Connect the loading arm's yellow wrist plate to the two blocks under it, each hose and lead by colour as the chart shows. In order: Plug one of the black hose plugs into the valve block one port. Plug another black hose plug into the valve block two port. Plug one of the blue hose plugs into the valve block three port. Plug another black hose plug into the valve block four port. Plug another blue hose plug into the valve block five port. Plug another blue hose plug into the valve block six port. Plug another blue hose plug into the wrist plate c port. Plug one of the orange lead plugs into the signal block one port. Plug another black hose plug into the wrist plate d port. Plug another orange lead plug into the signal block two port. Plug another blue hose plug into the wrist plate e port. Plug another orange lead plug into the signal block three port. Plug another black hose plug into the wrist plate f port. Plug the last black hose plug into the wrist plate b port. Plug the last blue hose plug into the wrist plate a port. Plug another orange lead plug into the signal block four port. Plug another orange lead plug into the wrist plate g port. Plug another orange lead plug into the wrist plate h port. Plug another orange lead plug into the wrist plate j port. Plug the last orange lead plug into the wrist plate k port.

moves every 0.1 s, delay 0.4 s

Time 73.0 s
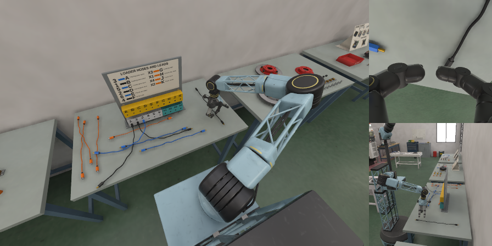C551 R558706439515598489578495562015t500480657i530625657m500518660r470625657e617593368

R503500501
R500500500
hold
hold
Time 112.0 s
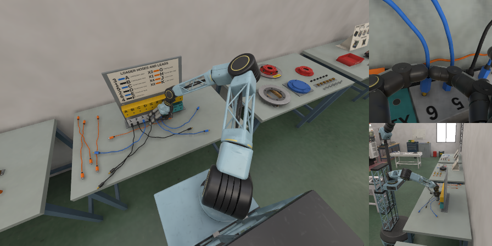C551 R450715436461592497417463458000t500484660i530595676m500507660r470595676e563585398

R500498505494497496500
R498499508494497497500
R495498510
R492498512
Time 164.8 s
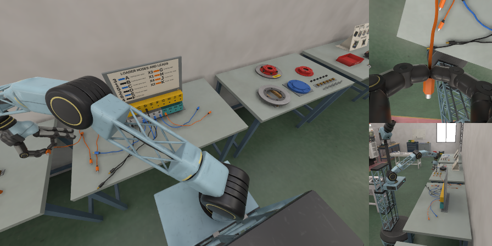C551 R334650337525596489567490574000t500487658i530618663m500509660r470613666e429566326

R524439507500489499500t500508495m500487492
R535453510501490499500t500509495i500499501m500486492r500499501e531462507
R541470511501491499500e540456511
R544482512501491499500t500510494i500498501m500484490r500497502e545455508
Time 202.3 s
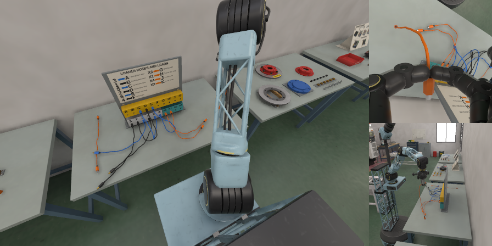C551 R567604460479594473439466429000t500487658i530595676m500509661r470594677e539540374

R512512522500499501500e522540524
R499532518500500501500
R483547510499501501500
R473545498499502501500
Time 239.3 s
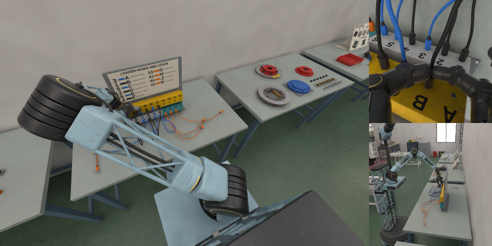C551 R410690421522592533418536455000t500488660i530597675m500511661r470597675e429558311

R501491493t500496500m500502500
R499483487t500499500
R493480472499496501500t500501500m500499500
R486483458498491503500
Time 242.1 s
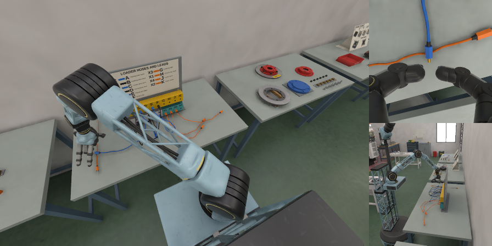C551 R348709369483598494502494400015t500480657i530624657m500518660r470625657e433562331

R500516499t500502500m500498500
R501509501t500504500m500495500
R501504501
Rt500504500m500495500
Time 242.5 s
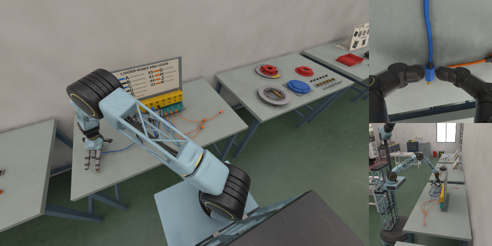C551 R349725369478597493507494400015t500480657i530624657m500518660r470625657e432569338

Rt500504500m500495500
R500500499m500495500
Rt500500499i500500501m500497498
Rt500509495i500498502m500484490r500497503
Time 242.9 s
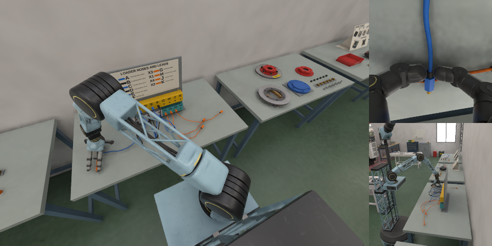C551 R349728369478597492507494400007t500483657i530624656m500514660r470625657e431573339

R500499500t500517489i500493506m500473480r500493506
R500498500t500520487i500491508m500470477r500491508
R500495500t500518489i500491507m500471479r500492506
R501488501t500515491i500493505m500476483r500492506
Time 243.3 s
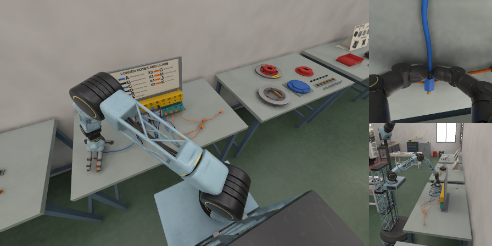C551 R349728369478597493507494400004t500484658i530626656m500511660r470625657e431573339

R503478501501501500500t500513493i500493505m500479487r500492506
R509465504502507499500t500510495i500492505m500484491r500492505
R515454506504513498500t500508496m500487493r500492505
R522447509506519500500t500506497i500499501m500490495r500497502e512454457
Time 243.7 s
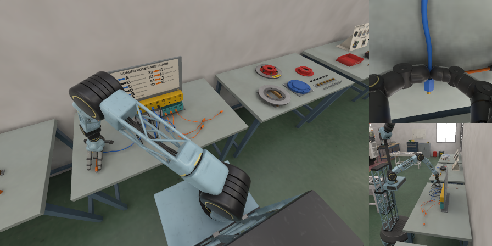C551 R349727369478597492507494400000t500486657i530614666m500509659r470615665e432572339

R527445512508524502500t500504498m500493496r500499500e515452450
R530449515510525503500t500503498i500506496m500494497r500503498
R531454515512525503500i500510493r500506496e514464450
R532462515512524502500i500511492r500508494e511472451
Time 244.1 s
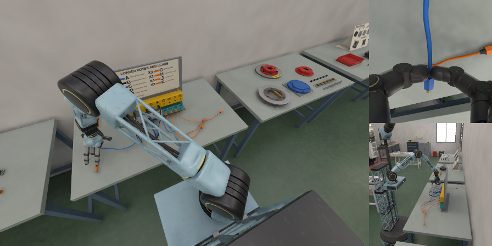C551 R354711371478598499494498400001t500486658i530605672m500510660r470606671e435561333

R533467515512524501500t500504498i500507494r500507495e506482450
R536473518511524498500i500505496r500505496e499492450
R542480522507526492500r500504497e489504455
R548488527503529486500e479515468
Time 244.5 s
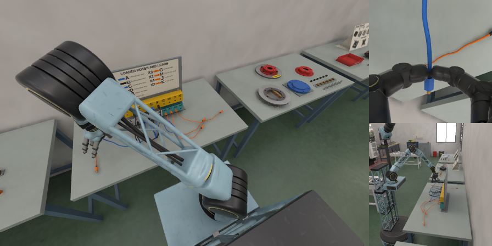C551 R366691377477595521459510409002t500485658i530613667m500510661r470610669e442543314

R550499533497530482500e474526493
R548509537493529482500
R538521540493522486500
R526527540495514491500
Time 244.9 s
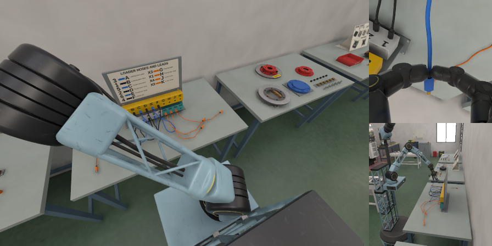C551 R383680386493592538431523431002t500485658i530619662m500510661r470616664e443537297

R511524534498507495500
R501515527
R497507514
R500502505
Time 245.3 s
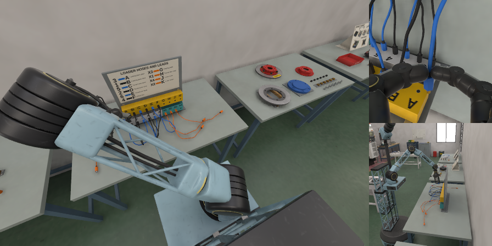C551 R401685400524593527417534456002t500485658i530620661m500510661r470617663e434548301

hold
hold
R500499500500500501500
R498498503502499502500
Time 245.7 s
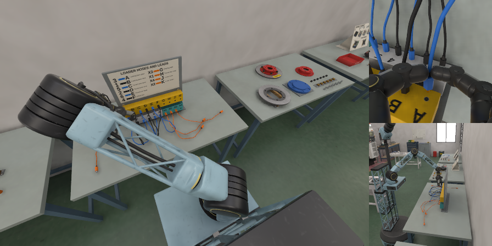C551 R402691410528593525416536459002t500485658i530620661m500510661r470617663e429558312

R496496506503499502500
R496497506503499502500e497502496
R497499505
R498500505
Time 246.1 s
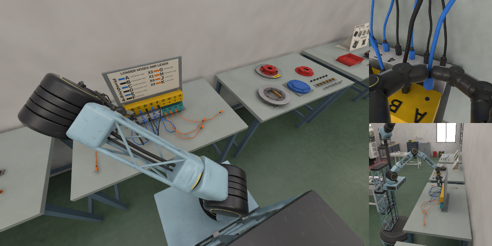C551 R402691410527593525416536459002t500485658i530620661m500510661r470617663e430557312

R498499506500499500500
R497499504502497501500
R495498503504494502500
R494497506
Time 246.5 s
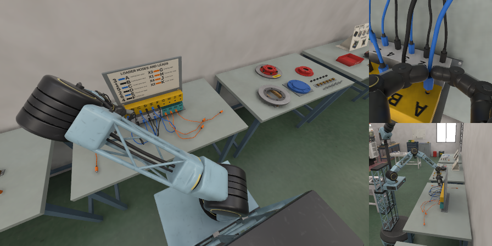C551 R401690412525593529416535459002t500485658i530620661m500510661r470617663e429558311

R494499510t500505497m500492496r500499501
R493501511
R491500510t500507496i500499501m500491495r500498501
R494499508
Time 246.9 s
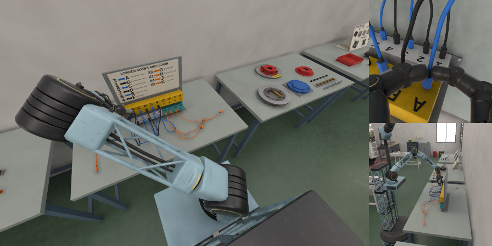C551 R399690414522592533417535456002t500485659i530620661m500510661r470617663e429557311

R495497508t500508496m500490494r500498501
R496498508i500499501m500489494r500499501
R497499508t500509495m500488493r500498502
R498499506i500498501
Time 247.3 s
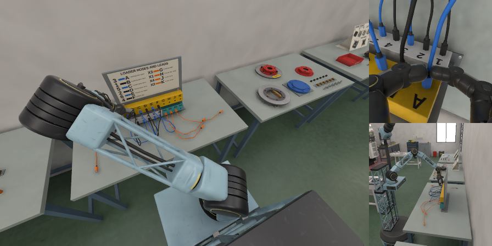C551 R398690416522592533417536456002t500484659i530620662m500509660r470614665e428559312

R498499503t500510495m500487492r500498502
R498499502
R498499502500499500500t500511494i500495503m500485491r500498501
Ri500493505m500484490
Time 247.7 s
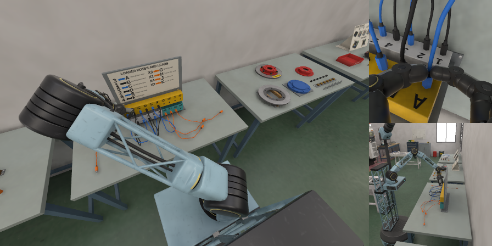C551 R399690417522592533417535456002t500484659i530619662m500509660r470613666e429558312

hold
R498499502t500512493i500496503r500499501
R498499501t500508495i500502499m500489493r500503498
R498499500t500501498i500510493m500500497r500509493
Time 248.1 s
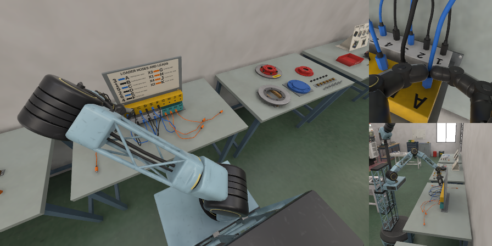C551 R399690416522592533418536456002t500485659i530613666m500510661r470610668e429558312

R499499500t500496499i500514489m500507499r500513490
R499499499t500495499m500509499r500512491
R500499499t500495499m500508501
R501497497m500504501
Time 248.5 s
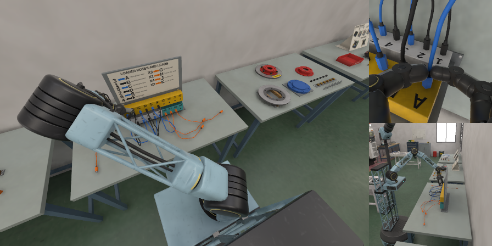C551 R399690416522592533418536456002t500485659i530612667m500510661r470612667e429558311

R501490493t500499500i500501499
R500482487500501500500
R495481476499510501500
R491484467499519502500e496499476
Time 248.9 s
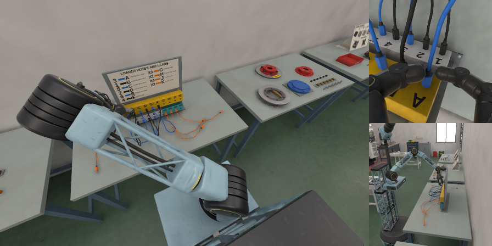C551 R399690415522592533418535456014t500480658i530624657m500518660r470625657e429557311

R487490466498526503500e491506478
R485494469498530504500
R484497473498532504500
R483500474498532504500
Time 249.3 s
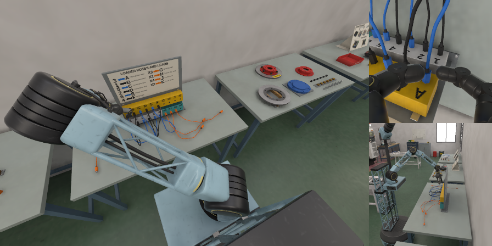C551 R397683408523592531413534463015t500479658i530624657m500518660r470624658e431553307

R482500475499532504500
R483500477500532504500e490515494
R484501479500531504500e491514494
R484501480500531504500e493511496
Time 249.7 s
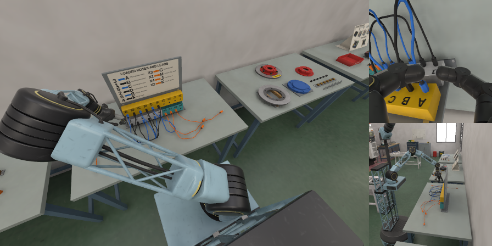C551 R391681395528594518404528502015t500480658i530624657m500518660r470624658e427557299

R485501481500531504500e494509496
R485501481501531504500e495508494
R485501480502531503500e495507492
R486501481502531503500e495507491
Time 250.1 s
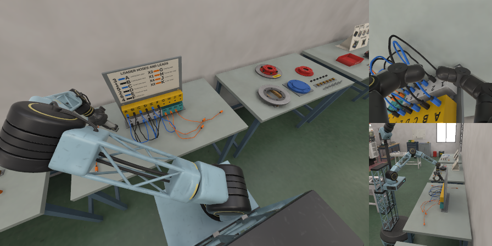C551 R384681385528596506414523546015t500480658i530625657m500518660r470624658e424562296

R486501482502531503500e496506489
R486502482503531503500e496506488
R485503481503531502500e496507486
R485504480503531502500e496508485
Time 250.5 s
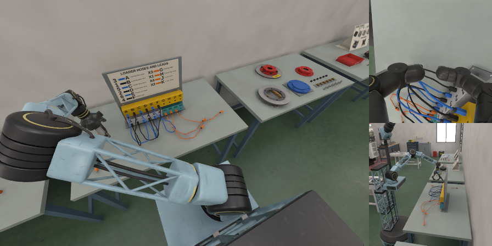C551 R377681377525597497443517580015t500480658i530625657m500518660r470624658e421566293

R485506481503531501500
R486507481504531501500
R486509481504531500500
R486511480503531500500e494514482
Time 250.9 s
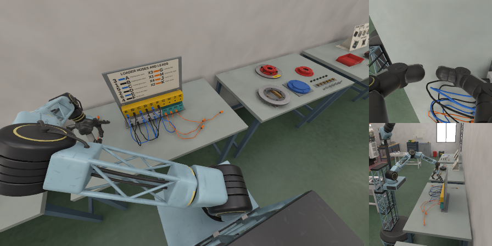C551 R371682369519598492484511598015t500480658i530625657m500518660r470624658e419569288

R486514481503530499500e493517482
R487516482503530499500e493518483
R486519481503531499500e494519483
R487522482503531498500e493522486
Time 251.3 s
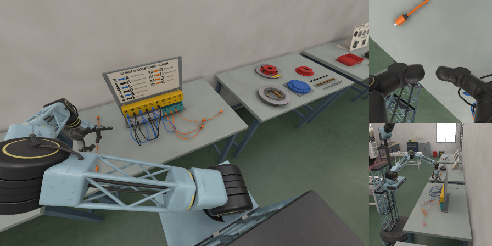C551 R364685361514598490529505596015t500480658i530625657m500518660r470624658e417572281

R486525482503530498500e493523488
R487526483502529498500e493524489
R489526485501524498500
R491523488501517499500
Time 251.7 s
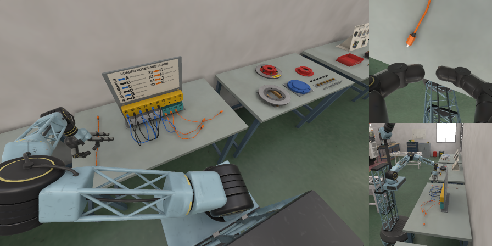C551 R358694352512599489572499569015t500480658i530625657m500518660r470624658e413583273

R495514493501509500500
R499505497500503500500
hold
hold
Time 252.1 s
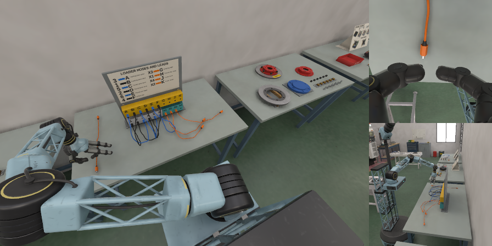C551 R353705346511599488592494540015t500480658i530625657m500518660r470624658e411592269

R500520502
R500540502499499500500e493525507
R500547502
R499539501
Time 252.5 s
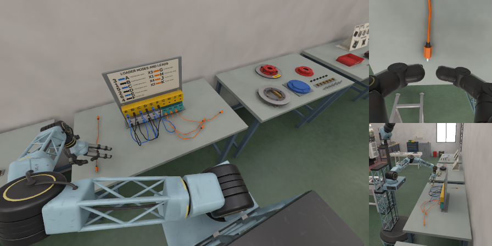C551 R352706345511599488593494537015t500480658i530624657m500518660r470624658e410593269

R501527500
R501518500t500502500m500498500
R500510500t500505500m500495500
R501505500t500505500
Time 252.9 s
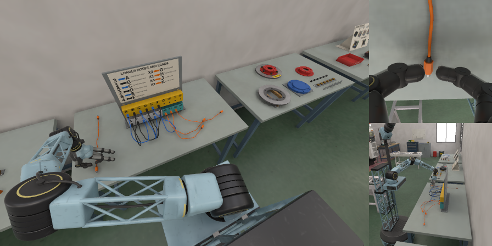C551 R352721346512598487592494538015t500480658i530625657m500518660r470624658e409601272

R501502500t500504500m500495500
Rt500504500m500495500
Rm500495500
R500500500t500502498i500499501m500494496r500500499
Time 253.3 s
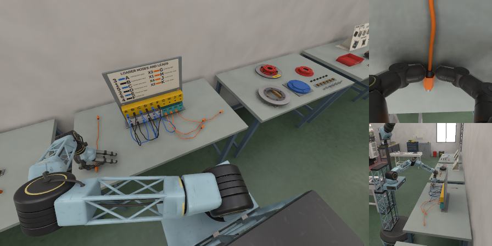C551 R352728346512598487592494538010t500482658i530625657m500515660r470624658e407606274

Rt500509494i500494505m500483489r500497502
Rt500518488i500493506m500471479r500494505e501493505
Rt500515491i500492506m500475484r500493506e502483514
Rt500512494i500492506m500481489r500493505e503477521
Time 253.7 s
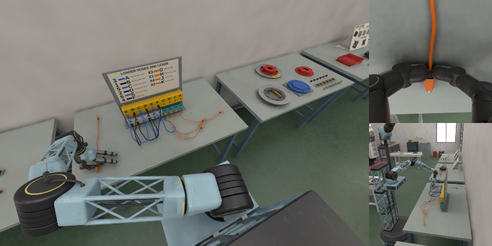C551 R352728346511598487592494538004t500485658i530625657m500512661r470624658e407606274

Rt500509495i500492506m500485491r500494504e504477522
Rt500508496i500492505m500486492e504479522
Ri500492505m500487493r500497502e505480523
Ri500492505m500486492e505482524
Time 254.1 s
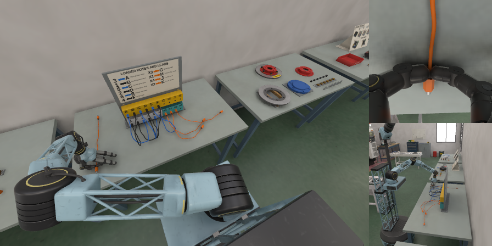C551 R352729346512598487592494538000t500486657i530617663m500509659r470613667e408600279

Rt500508496m500487493r500499500e506482525
Rt500505497i500495504m500491495r500503498e506483526
Ri500496503e506486526
Rt500503499i500499501m500495498r500504497e507486526
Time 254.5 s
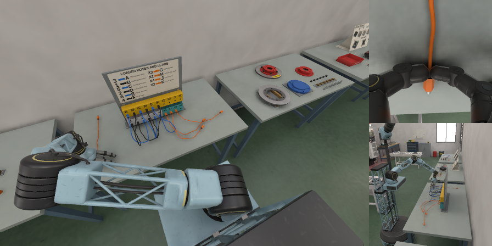C551 R352728346512598487592494538000t500486657i530614665m500510660r470608670e409594285

Ri500501499r500504497e508487527
Ri500502499r500505496e508488527
R501501501i500502498e508490527
Re508491527
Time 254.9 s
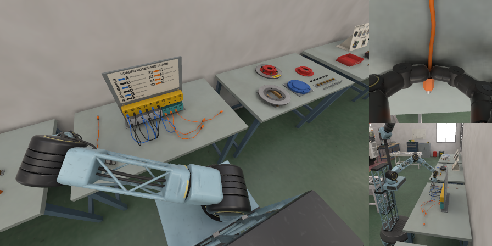C551 R352728345512598488592493538001t500486657i530613666m500510660r470611668e412588295

R501500500i500502499r500502498e507493524
R501498500e505495514
R501494501e503495505
R501484501e504490501
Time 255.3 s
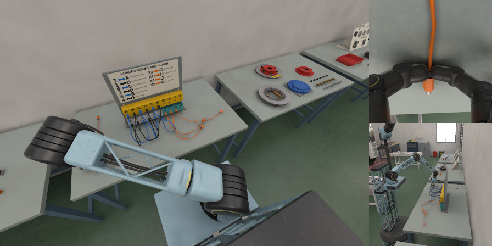C551 R352728346512598487592494539001t500486658i530615664m500510660r470615665e415583305

R500471501500497500500i500501499r500499501
R500454502499491499500m500494497
R500442502499486498500r500498502
R499435504498484497500i500499501
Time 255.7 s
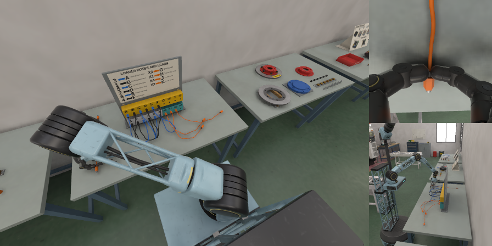C551 R352726346512598487592494539001t500486658i530618663m500510661r470616663e418579311

R499432503498483495500t500504498i500498502
R499431503498482494500i500498501m500493496
R499431503498482494500t500505498i500500499m500493496
R499431504499482494500t500505497i500501499m500492495
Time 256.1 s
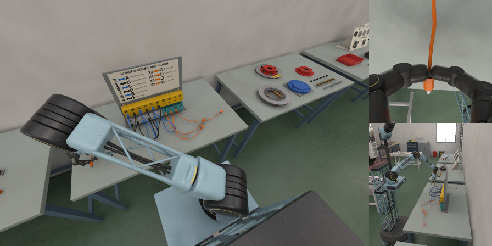C551 R352707346514598488586494551001t500486658i530619662m500510661r470615664e422570310

R499431504500482494500t500506497i500498502m500491495r500499500
R499431503500482494500
R499431502501482494500t500506496i500497502m500490494r500499501
R500431503501482495500t500507496i500501499m500489493
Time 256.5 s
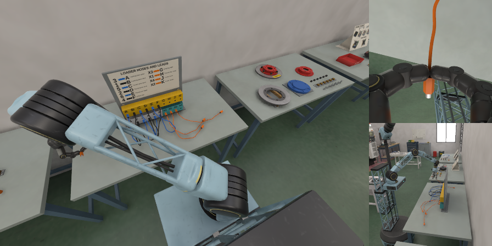C551 R352678348524597491569490571000t500486658i530617663m500509660r470615665e427560309

R500432503501482495500
R500431504502483495500t500508496i500498501m500487493r500498501
R503432504502483495500
R512434504502482495500t500509495m500486491r500498501
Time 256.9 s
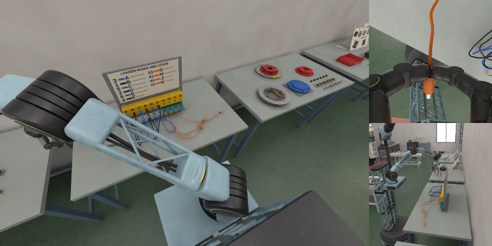C551 R351649350532595499548485586000t500486658i530614666m500509660r470614665e432553307

R524440504502482495500i500497502m500485490
R536455504501484496500t500510494i500497502m500484490r500498501
R544470504501486497500
R549482504501487497500t500511494i500497502m500482489r500498502
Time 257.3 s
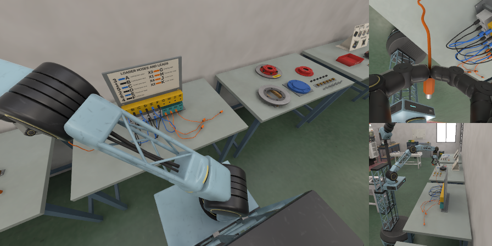C551 R354617352536593511520480596000t500487658i530613666m500509661r470612667e437546304

R552489504501486498500
R554494503501486498500t500512493i500498502m500481488r500498502
R557495503501486498500t500512492i500498501m500480487
R559495503501485498500
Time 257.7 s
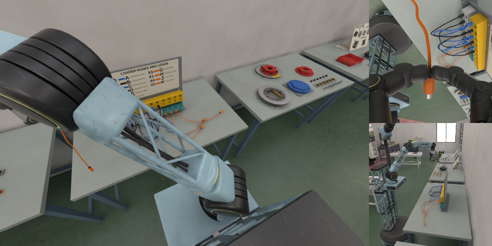C551 R368604354537591519501479598000t500487658i530610668m500509661r470610668e448534301

R560496505501485498500t500513492m500479486
R561496506501485498500t500514491i500498501m500478485
R562497509500484499500
R563497513500483499500i500497502m500477484r500499500
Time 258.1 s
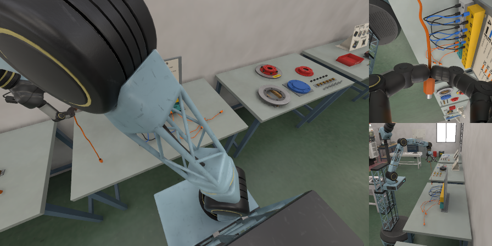C551 R391601355534590528480478595000t500487658i530608670m500509661r470608670e470518296

R564497518500484499500t500515490m500476483
R563498521500484499500i500498501m500475483r500498501
R558499522500484500500t500516490i500498501m500475482r500496502
R550499520500486500500
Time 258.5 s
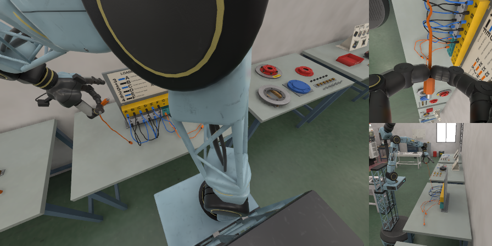C551 R416600359528589536458478588000t500487658i530606671m500509661r470608670e497507293

R536499515501490500500t500517489i500498501m500473481r500496502
R516499507
Rt500518488i500498501m500472479r500497502
R499500500t500518487i500497502m500471478r500497502
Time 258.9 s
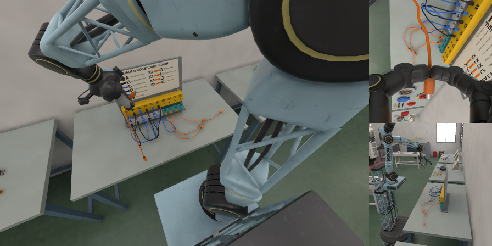C551 R444600368517589542436478574000t500487658i530603672m500509661r470604672e528502288

Rt500516490i500494503m500474482r500494503
Rt500513492i500492504m500479486r500493503
Rt500511493m500482488
R506499503500498500500r500496501
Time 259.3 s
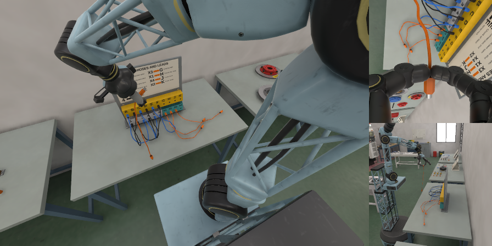C551 R448600370516589543433477571000t500487659i530601673m500509661r470601673e533502287

R522499510500493501500i500499500r500499501
R542499518501489501500e543503493
R557499524501485501500t500513492i500501499m500479486r500501500
R555499524501484501500t500515490m500476483
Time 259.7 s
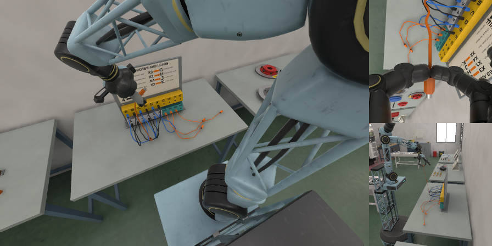C551 R448600370516589543433478571000t500487659i530594677m500509662r470595676e533502287

R538500517501489501500t500517489m500473481
R521500509501494500500t500519487m500471478
R512500506500497499500t500520485m500468474e503501489
R511499506500497499500t500521485e495500483
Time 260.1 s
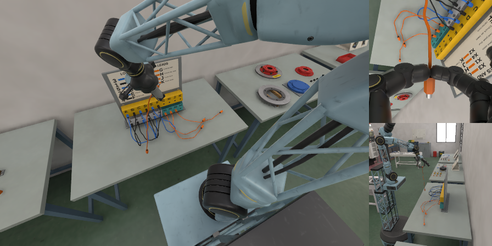C551 R466600378507589546422477558000t500487659i530594676m500509662r470594677e548503284

R512499505t500518488i500498501m500472479r500498500e493499482
R508500503501499500500t500515490m500476483e494500486
R503500502t500512492m500479486r500498501e497500492
Rt500511493m500482488e499500498
